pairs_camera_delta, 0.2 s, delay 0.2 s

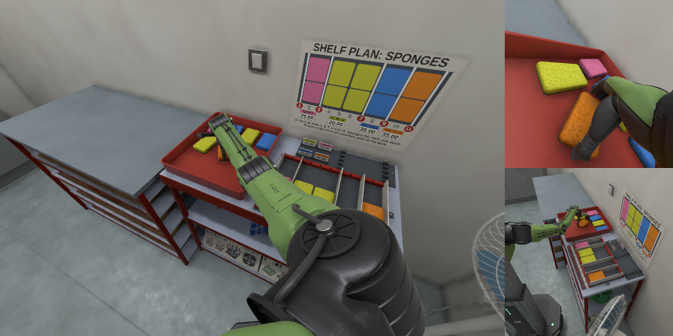R -129 -90 913, 5 69 72, -11 -71 69, 96, tips 15 -17 119, 21 113 119, 4 115 120, -13 114 117. Base. Head -49 46. Camera 617, 0 -70 -72

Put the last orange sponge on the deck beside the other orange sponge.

position x=+0 y=+4 z=+4 rotation rx=+0.1 ry=+0.1 rz=+0.0 thumb thumb_x=+0 thumb_y=+0 thumb_z=+0 index index_x=+0 index_y=+0 index_z=+0 middle middle_x=+0 middle_y=-1 middle_z=+1 ring ring_x=+0 ring_y=-2 ring_z=+1 | head pan=+0.1 tilt=+0.0
